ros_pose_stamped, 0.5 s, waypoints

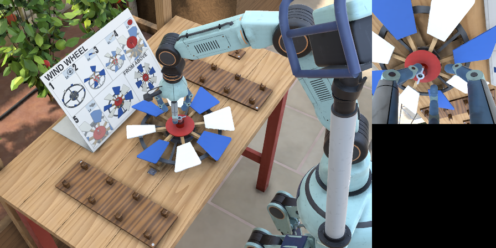R 467 134 111, 0 0 -100, 59 -81 0, 52, tips 0 -35 147, 29 17 146, -29 17 146. Base. Camera -113 916 1157, 37 -54 -75, -84 -55 -2
pose: {position: {x: 0.4668, y: 0.1344, z: 0.1105}, orientation: {x: -0.950, y: -0.312, z: 0.000, w: 0.002}}
gripper: {position: 0.0521}
thumb: {thumb_x: 0.0000, thumb_y: -0.0353, thumb_z: 0.1474}
index: {index_x: 0.0288, index_y: 0.0165, index_z: 0.1463}
middle: {middle_x: -0.0291, middle_y: 0.0168, middle_z: 0.1463}
base: {forward: 0.0000, left: 0.0000, turn_left: 0.000}

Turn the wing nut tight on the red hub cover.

pose: {position: {x: 0.4767, y: 0.1153, z: 0.1097}, orientation: {x: -0.848, y: -0.529, z: -0.002, w: -0.001}}
gripper: {position: 0.0490}
thumb: {thumb_x: 0.0000, thumb_y: -0.0302, thumb_z: 0.1452}
index: {index_x: 0.0288, index_y: 0.0167, index_z: 0.1463}
middle: {middle_x: -0.0298, middle_y: 0.0175, middle_z: 0.1463}
base: {forward: 0.0001, left: 0.0000, turn_left: 0.000}
